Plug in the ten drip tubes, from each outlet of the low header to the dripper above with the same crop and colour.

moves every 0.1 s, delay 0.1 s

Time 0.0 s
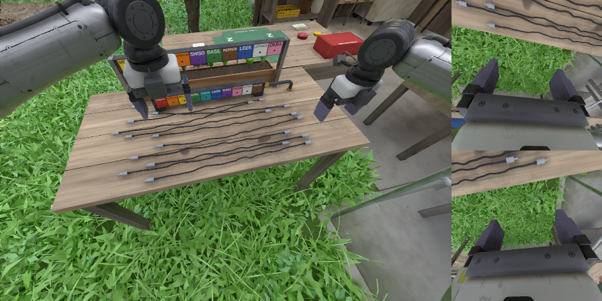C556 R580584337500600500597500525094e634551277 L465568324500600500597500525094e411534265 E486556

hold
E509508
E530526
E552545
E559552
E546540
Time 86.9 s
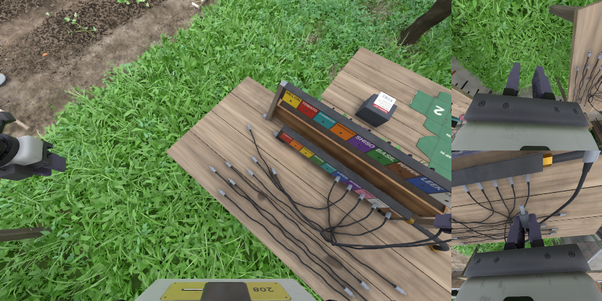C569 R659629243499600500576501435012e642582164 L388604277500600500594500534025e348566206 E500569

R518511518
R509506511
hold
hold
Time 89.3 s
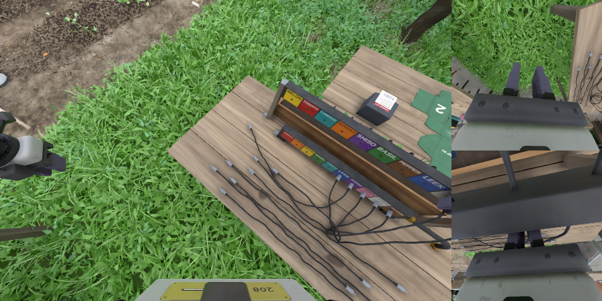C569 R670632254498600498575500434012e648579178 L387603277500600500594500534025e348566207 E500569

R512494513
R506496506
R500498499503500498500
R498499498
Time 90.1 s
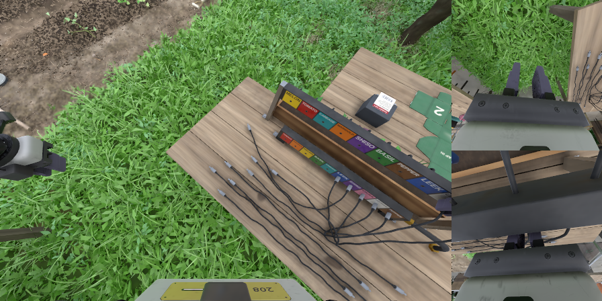C569 R669633253500600500575500434012e647580175 L388604277500600500594500534025e348566206 E500569

hold
R498498499501500500513
hold
hold
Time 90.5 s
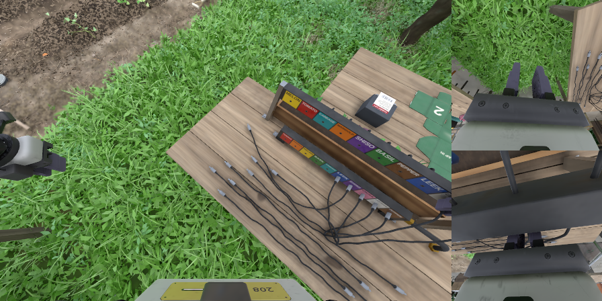C569 R669633253499600500575500434015e647580175 L388604277500600500594500534025e348566206 E500569

hold
hold
hold
hold
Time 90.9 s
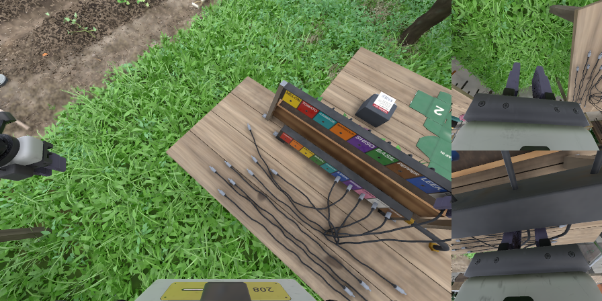C569 R668632253500600501575501434025e646580174 L388604277500600500594500534025e348566206 E500569

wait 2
R496490495
R490479489500499500497e495504489
R477473484499497500500e492504481
R464475485499495500500e491505480
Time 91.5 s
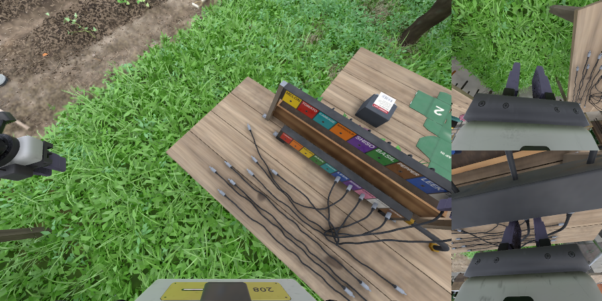C569 R666627250500600501576500435025e644581170 L388604277500600500594500534025e348566206 E500569

R452484498500490500500e496501492
R446493512500485500500e503498506
R444499521500482501500e509493518
R444500522500482501500e510494525
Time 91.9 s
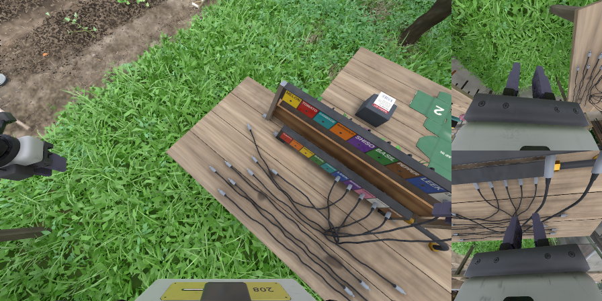C569 R646621251501600500585500448022e645581170 L388604277500600500594500534025e348566206 E500569

R444501522499482501500e512493532
R443502522500482500500
R444505523500482500500
R445508523500482501500
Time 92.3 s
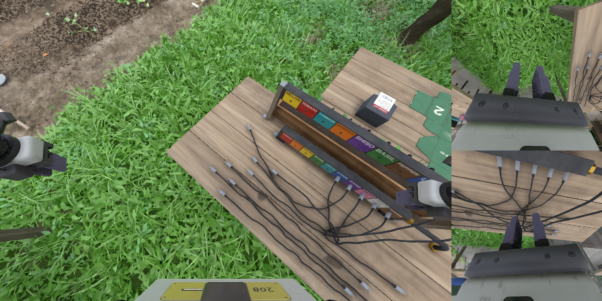C569 R623621259501600500596499471022e650576184 L388604277500600500594500534025e348566206 E500569

R446514523500481501500
R447519523500481501500
R449524523500481501500
R452528523500482500500
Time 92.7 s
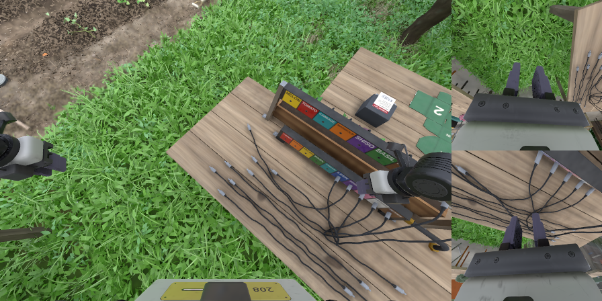C569 R601628269500600500600500497022e653568210 L388604277500600500594500534025e348566206 E500569

R453532523500482500500
R454534523500482501500
R454535522500482501500
R455535522500482501500
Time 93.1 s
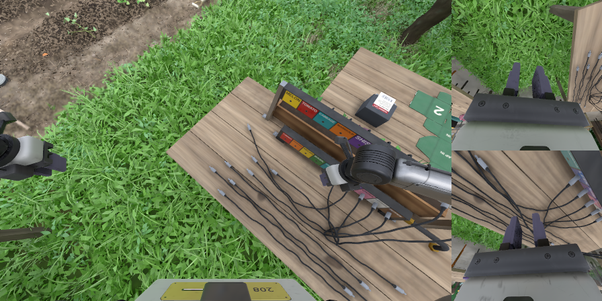C569 R582641278500600500598500522022e646566241 L388604277500600500594500534025e348566206 E500569

R456536522500482501500
R458537521500482500500e463514558
R462541519501481500500e462518550
R468544516501481500500e464522540
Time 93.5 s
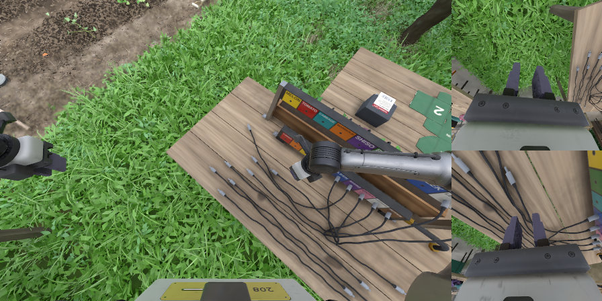C569 R565655286500600500589500546022e631572265 L388604277500600500594500534025e348566206 E500569

R480541509500485501500e474521525
R491533504500489500500
R499519501500494500500
hold
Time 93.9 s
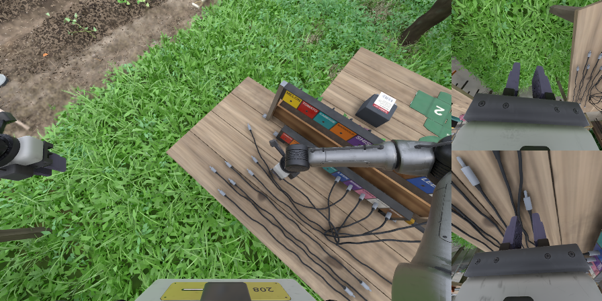C569 R557671290500600500577500563022e622579273 L388604277500600500594500534025e348566206 E500569

R501500500
hold
hold
R500502501498499498500
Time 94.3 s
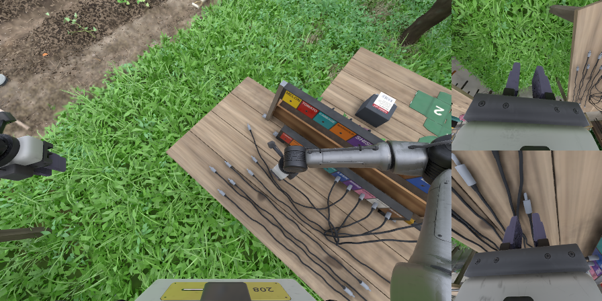C569 R558672290500600500577500564022e623579272 L388604277500600500594500534025e348566206 E500569

R500504501495499496500
R500507502492498493500
R502510503490498491500
R502513503489498490500e480510514
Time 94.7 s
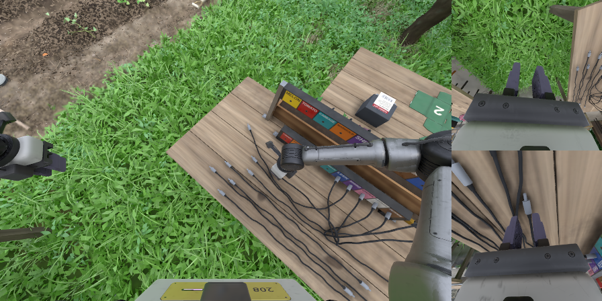C569 R558674290507599492576500565022e617580277 L388604277500600500594500534025e348566206 E500569

R502514501490498492500e486517507
R502516498494498495500e491518502
R503517497
R502512498
